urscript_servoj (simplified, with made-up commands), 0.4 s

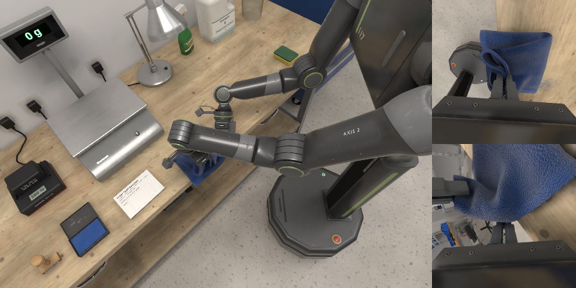R joints 17 -9 68 40 -78 3, 495 18 921, 5 74 -67, -4 -67 -74, 4. L joints 37 -8 59 8 -98 52, 563 60 967, -12 -18 -98, 62 -78 7, 5. Torso joints 940. Camera 444 473 1743, 8 -51 -85, -100 -2 -8
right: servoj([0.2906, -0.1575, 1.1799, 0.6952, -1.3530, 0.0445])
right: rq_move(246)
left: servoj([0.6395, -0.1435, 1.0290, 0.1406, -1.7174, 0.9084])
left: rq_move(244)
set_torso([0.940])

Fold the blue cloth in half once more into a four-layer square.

right: servoj([0.2920, -0.1569, 1.1773, 0.6963, -1.3522, 0.0468])
right: rq_move(255)
left: servoj([0.4512, -0.0949, 1.3152, 0.3166, -1.6159, 0.8605])
left: rq_move(254)
